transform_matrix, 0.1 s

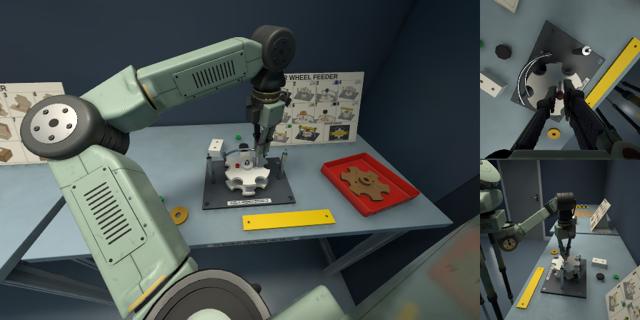R 544 -249 161, 0 1 -100, -99 -16 0, 13. Base. Head -25 43. Camera 231 -35 462, 66 -31 -69, -43 -90 0
matrix: 0.161 -0.987 0.002 0.544 -0.987 -0.161 0.005 -0.249 -0.005 -0.003 -1.000 0.161; gripper: 0.013
base: 0.000 0.000 0.000
head: -0.440 0.758

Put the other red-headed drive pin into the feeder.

matrix: 0.162 -0.987 0.002 0.544 -0.987 -0.162 0.005 -0.249 -0.005 -0.003 -1.000 0.156; gripper: 0.000
